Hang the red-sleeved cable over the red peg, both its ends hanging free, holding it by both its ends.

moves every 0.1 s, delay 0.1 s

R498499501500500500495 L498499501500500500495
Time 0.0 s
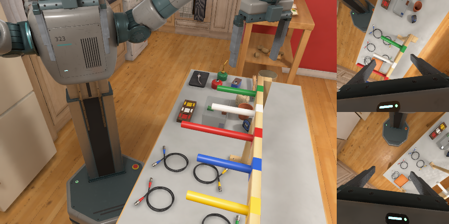C538 R446575412500600500594500533128e366531392 L567586426500600500594500533128e554528510

R500501500501502500500 L492500501499501500500
R503504498502505499485 L483502500498502500485
R508509496503509499500 L470504499496504499500
R512512493504513499489 L458506498495506499489
R515515491506516499500 L448507498494508499500
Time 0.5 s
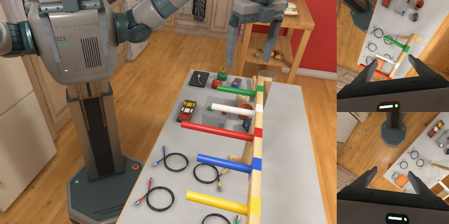C538 R448577411500600503596499527102e367532391 L561587425500600497595500531102e554528512

R518518490507519498488 L440509497493509500488
R520519489508521498500 L436510497492510500500
R520520489507521498489 L433511497492510500489
R521519489507521498500 L432510497491510500500
R521519489507521498488 L432510497491510500488
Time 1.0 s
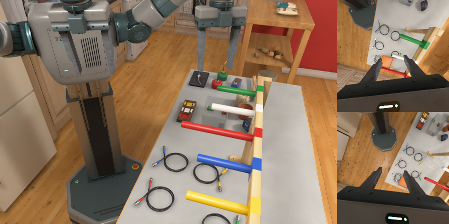C538 R456585406504599512600496498079e371537388 L536591424501599487598501518079e553526516

R521520489508522497500 L432510497491510500500
R521520489508522497489 L433511497492511500489
R521521488508521497500 L434512496492511500500e489489486
R521521488507521498490e507513494 L436512496492510500490e488489483
R521522488507521498500 L438514496492510501500e489490480
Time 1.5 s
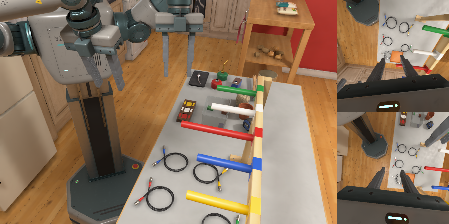C538 R466594401512597522594495467046e373544385 L509597422500597475600501502046e548520514

R522522490507522498496 L441515497492510501496e493496475
R519523491507521498500 L450517497493509501500e496500474
R517524492507519498500 L462519497494508500500e501506475
R512523494506515498500 L478520497495506500500e508513478
R509521497504512498500 L491520497e514518482
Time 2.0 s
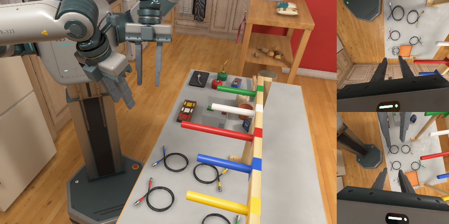C538 R475604397521594527580499440042e376550383 L488604420497594465599500490042e544518506

R505515499503508499500 L498515499498503501500e513515490
R502508501 Le507509495
L499502501
hold
R498499501
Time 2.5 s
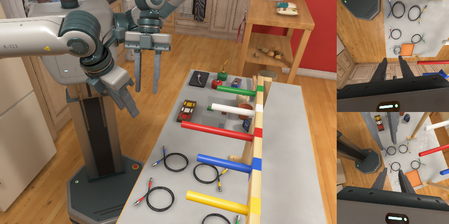C538 R477609396524593528574501433042e375553381 L487609419495593463599500486042e548522502

hold
hold
hold
R498499502
R497498502 L498499502
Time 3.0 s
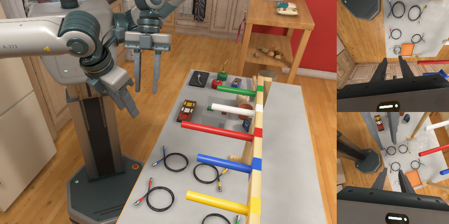C538 R477609396525593528574501433042e375553381 L487609419495593463599500486042e548522502

hold
hold
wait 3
R498501501 L498500501
R498504501e500506499 L498503501e500506497
R498509501e500511499 L498508501e500510497
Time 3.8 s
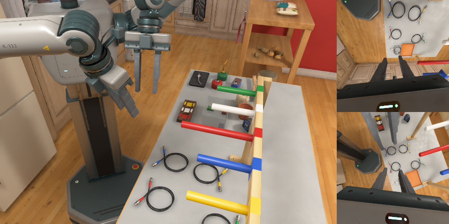C538 R477609396525593528574500433042e375553381 L487609419495593463599500486042e548522502

R498513501e501516500 L498513501e500515498
R499516501e501519500 L499516501e500519498
R499520501e501523500 L499520501e500523498
R499524501e501526499 L499524501e500526498
R498528501e500530499 L498528501e500528496
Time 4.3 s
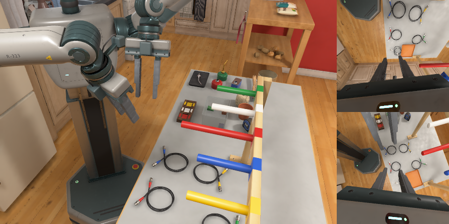C538 R477615396525593528574500433042e375559381 L487615419495593463599500486042e548528502

R498531501e500532498 L498531501e500528495
R498530500e500531498 L498530501e500528495
R499528500e501529499 L498527500e500527497
R499526501e501528499 L499526500e500528497
R499526502e501528499 L499526501e500527498
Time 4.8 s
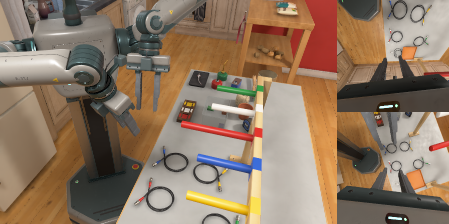C538 R477628396525593528574500433042e375571381 L487627419495593463599500486042e548539501

R498526501e500528499 L499526501e500527497
R498525501e500528499 L498524501e500527498
R498525500e500528499 L498525500e500527498
R498526501e500529499 L498526500e500528498
R499525501e501528500 L499526501e500528498
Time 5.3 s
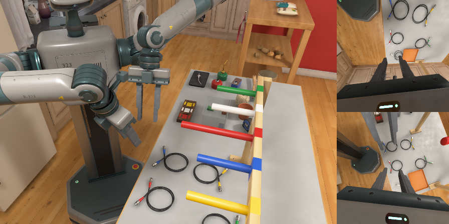C538 R477639396525593528574500433042e375582381 L487639419495593463599500486042e548551501

R499526501e501529499 L499526501e501528498
R499525501e501528499 L499525501e501527498
R498525501e500528499 L498525501e500527497
R498524501e500527500 L498524501e500527498
R498524501e500527500 L498524501e500527498
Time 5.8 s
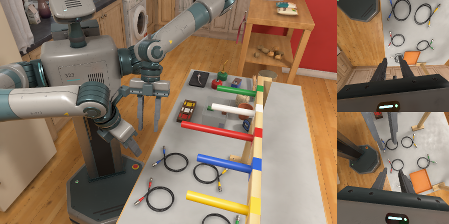C538 R477650396525593528574500433042e375594381 L487650419495593463599500486042e548562501

R499524501e501527500 L499524501e500527498
R499525501e501527500 L499524501e500527498
R499526500e501529499 L499526500e500527497
R499526500e500529499 L499526500e500527497
R498526500e500528499 L498526500e500527497
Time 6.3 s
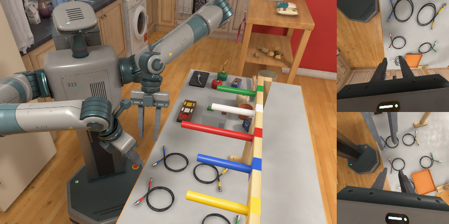C538 R477661396525593528574500433042e375604381 L487661419495593463599500486042e548573501

R498525501e500527500 L498525501e500527498
R499526501e500528500 L498526501e500527498
R499525501e501528500 L499525501e500527499
R499526501e501529499 L499526501e500528498
R499525501e500528499 L499525501e501528499
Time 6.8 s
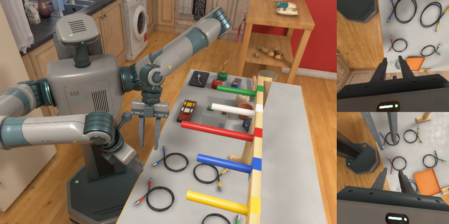C538 R477672396525593528574500433042e375616381 L487672419495593463599500486042e548584501

R499525501e500528499 L499525501e501528498
R499525501e500528499 L499525501e500527498
R499525501e500528499 L499525500e500527497
R498525500e500528499 L499525500e500526498
R498525500e500527499 L498525500e500526498
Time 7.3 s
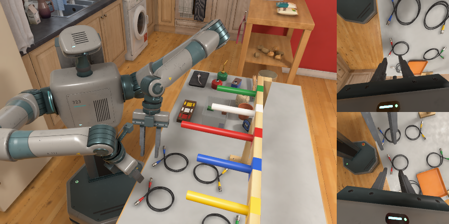C538 R477684396525593528574500433042e375627381 L487683419495593463599500486042e548595501

R499525500e500527499 L498525501e500527498
R499525501e500528500 L498525501e500527498
R499526501e501528500 L499526501e500528498
R499525501e500528500 L499525501e500528499
R499526501e500529499 L499526501e500528498
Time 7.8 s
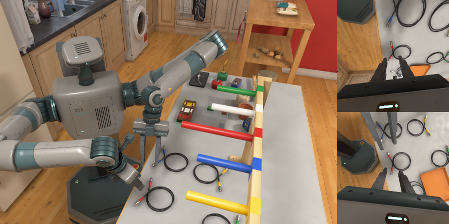C538 R476695396525593528574500433042e375638381 L487695419495593463599500486042e548606501

R499525501e500528499 L499525500e500527498
R499524501e500527499 L499524500e500527498
R499520500e500525500 L499520500e500526500
R499516500e500522501 L499516501e500523501
R499511501e500516500 L499511501e500517500
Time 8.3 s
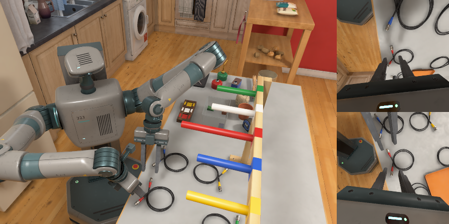C538 R476705396525593528574500433042e375649381 L487705419495593463599500486042e548618501

R499507501e500511500 L499507501e500511499
Le500505498
hold
hold
R499501501 L498501501
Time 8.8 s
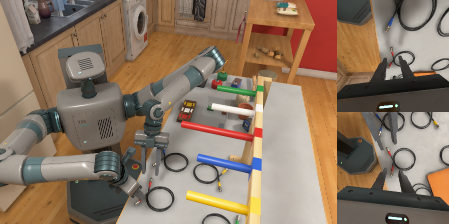C538 R476709396525593528574500433042e375653381 L487708419495593463599500486042e548622502

R498507500 L498507501
R497514500 L497514501
R496522500 L497522501
R496526501 L497526501
R497526501 L497526501
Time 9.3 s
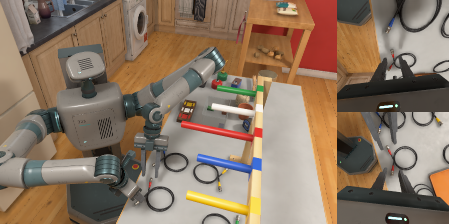C538 R476714396525593528574500433042e374655380 L486714419495593463599500486042e548622500

R498522500 L498522501e503508485
R498517501 L499516500e505511487
R499511501 L499512501e508513489
R499506501 Le506509493
hold
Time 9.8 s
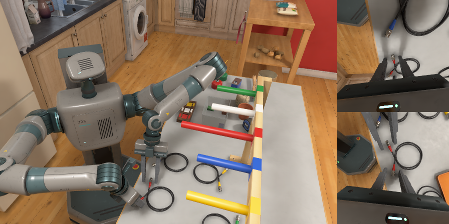C538 R476722396525593528574501433042e374660378 L486722419495593463599500486042e549625495

hold
R499500500500500499460 L499499500500500500460
R499500500500500499460 L499499500500500500460
R499499500500500500470 L499499500500500500476
hold
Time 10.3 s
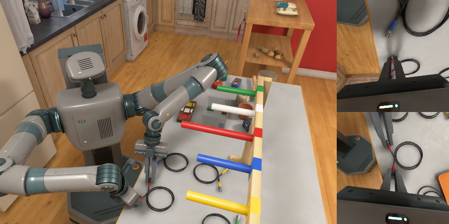C538 R476723396525593528574500433012e373661378 L486722419495593463599500486013e550626494

R499499501
hold
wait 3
R499489500498500497500 L499490500498500497500
R500479500497501494500 L500480500497500495500e492489505
R500464500495501491500 L501465500494501491500e492489508
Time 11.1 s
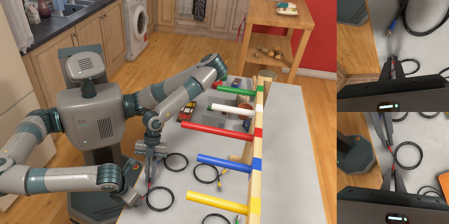C538 R476722396525593528574500433012e374660378 L486722419495593463599500486013e549626494

R501454500493501488500 L502456500493501488500e489486510
R503448500491501485500 L504450499491501484500e483479512
R504445499490501482500 L505447498490501482500e480478510
R505445498490501481500 L506446497489501480500e482480508
R506445497490501480500e470482507 L508446496489501480500e481480509
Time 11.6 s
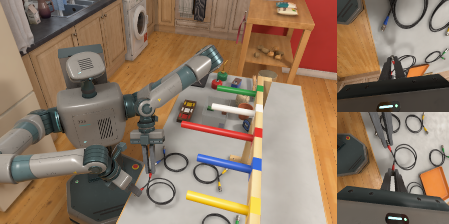C538 R477704396542589517571480433012e364652380 L488704419511588453597481486013e544619500

R507446497490501480500 L509447495489501480500e481480509
R507446498489501480500 L509447496489501480500e485484506
R507445498489502480500 L509447497489501480500e485486506
R507446497489502480500 L509447496489502480500e484485509
R507446498489501480500 L509446496489501480500e481482513
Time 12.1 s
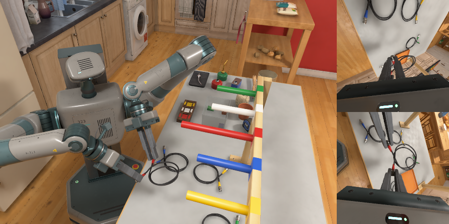C538 R480681394566575503560450437012e352644384 L491682417533573440587452490013e537611503

R506445498489501480500 L508446496489501480500e481483513
R505445499489501480500 L507446497489501480500e488490506
R504446499490502480500 L506446498489502480500e492493503
R504445500490502480500 L505445498489502481500e491493505
R502444500490501481500 L503444499489501481500e488491509
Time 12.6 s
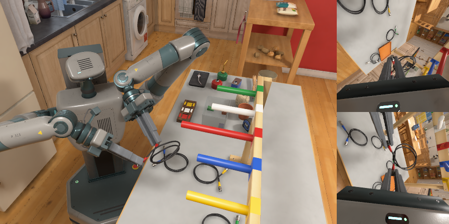C538 R483659393585553492541426446012e343639387 L495660415550551430569428497013e531606508

R500444501491501483500 L501444500490501484500e488492512
R499447501492501487500 L500447501492501487500e491494512
R499456501495501491500 L500455500494501491500e495495510
R500465501497501494500 L501465501496500494500e497497507
R500478501 L500479501
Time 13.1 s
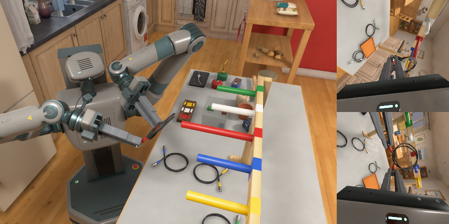C538 R483637393594532485522413455012e339635390 L496637415557530423552415506013e527603513

R500489501499500498500
hold
hold
L500499501
hold
R503499499 L504499500
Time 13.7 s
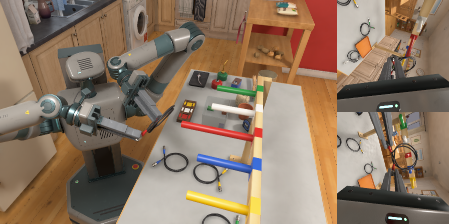C538 R483631393595528484519412457012e339634391 L496632415558527423550414507013e526602514

R510499497 L511499497
R521499494 L521499494
R531499492 L531498491
R539500489 L539499489
R544501488 L544501488e534527502
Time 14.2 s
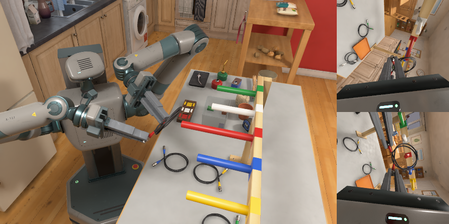C538 R491631391595529485520412456012e344634390 L504632412558527423550414507013e530605515

R545505486 L544506487e535529500
R543512486 L542512486
R537519487 L536519487
R529525488e527512494 L529526488
R523530489 L523530490
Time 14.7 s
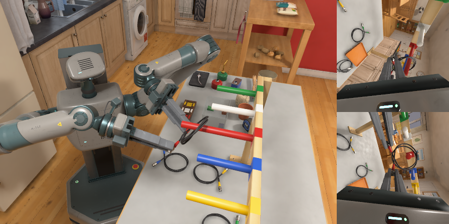C538 R509636385594529484520412456012e362636388 L522637406558527423550414507013e544616516

R519532490 L520532490
R518531491 L518531491
R519529491 L520528491500501500500e518522494
R520523491 L520523492e518523495
R522516493 L522515492
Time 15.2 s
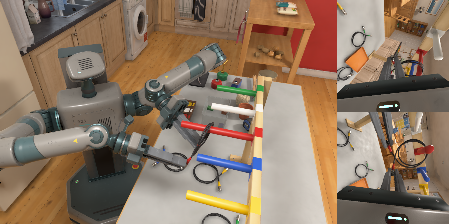C538 R518649380595528484519412456012e370643385 L531650402558527423550413507013e551624514

R520509493 L520509493
R516504495 L517504495
R510501496 L510501497
hold
R501499500 L501499500
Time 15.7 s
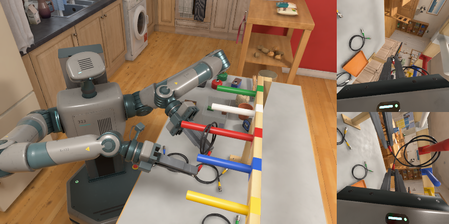C538 R526653378595528484519412456012e378647385 L539654399557527423550414507013e557631514

hold
hold
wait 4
R498502501500500500524 L498502500500500500524
R498506501500500500539e500502499 L498506500500500500538
R499515501e500504498 L498514500
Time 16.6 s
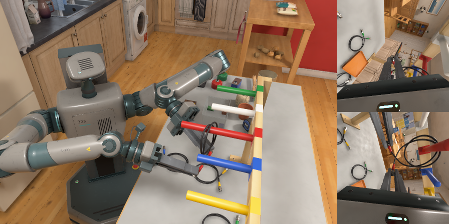C538 R526653377595528484519412456021e378647385 L539654399557527423550414507018e557632515

R498522501500500500506e500510495 L498521501500500500508
R495527501 L495527502
R489529501e493529486 L489529502
R473522503e480536482 L473523503
R457515505e467541480 L457514504
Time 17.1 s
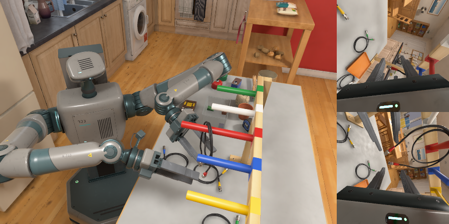C538 R525662377595528484519412457056e377652382 L538663399557527423550414507057e558634512

R447505505e459535483 L448505504
R448501505e457525488 L448501505
R457500504e464512494 L457500505
R468500504 L468500504
R481499503 L481500502
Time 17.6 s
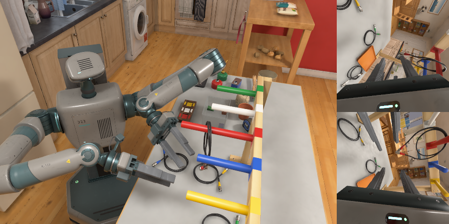C538 R507666379595528484519412456056e361665376 L520667401557527423550414507057e547622499

L491500501
hold
hold
hold
hold
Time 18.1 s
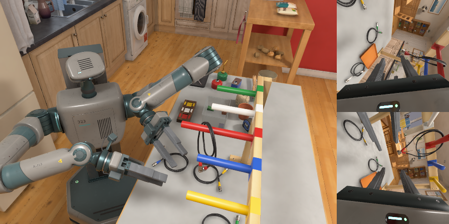C538 R502666379595528484519412456056e357665375 L515667401557527423550414507057e543619495

hold
hold
hold
hold
hold
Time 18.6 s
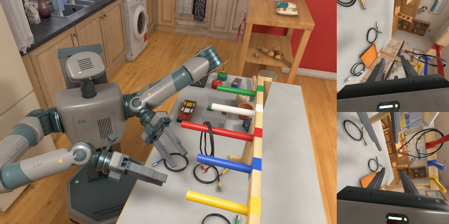C538 R502666379595528484519412456056e357665375 L515667401557527423550414507057e544619495

hold
hold
hold
hold
hold
